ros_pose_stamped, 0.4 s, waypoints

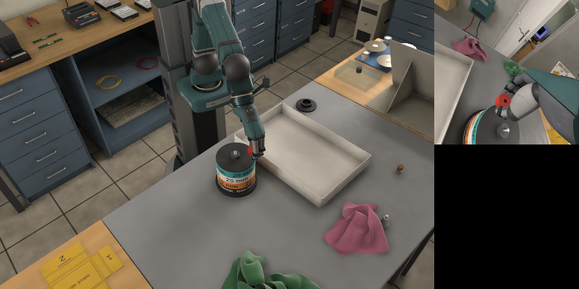R 638 -143 168, 0 0 -100, 96 -26 0, 27, tips 15 25 124, 21 67 125, 4 67 125. Base. Camera 1242 -552 930, -63 31 -71, 49 87 -7
pose: {position: {x: 0.6375, y: -0.1426, z: 0.1685}, orientation: {x: -0.795, y: -0.606, z: 0.000, w: 0.000}}
gripper: {position: 0.0266}
thumb: {thumb_x: 0.0148, thumb_y: 0.0251, thumb_z: 0.1241}
index: {index_x: 0.0212, index_y: 0.0666, index_z: 0.1253}
middle: {middle_x: 0.0038, middle_y: 0.0669, middle_z: 0.1254}
base: {forward: 0.0000, left: 0.0000, turn_left: 0.000}

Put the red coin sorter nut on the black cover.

pose: {position: {x: 0.6295, y: -0.1505, z: 0.1679}, orientation: {x: -0.801, y: -0.599, z: -0.002, w: -0.002}}
gripper: {position: 0.0117}
thumb: {thumb_x: 0.0163, thumb_y: 0.0384, thumb_z: 0.1207}
index: {index_x: 0.0207, index_y: 0.0580, index_z: 0.1232}
middle: {middle_x: 0.0041, middle_y: 0.0610, middle_z: 0.1235}
base: {forward: 0.0001, left: 0.0000, turn_left: 0.000}
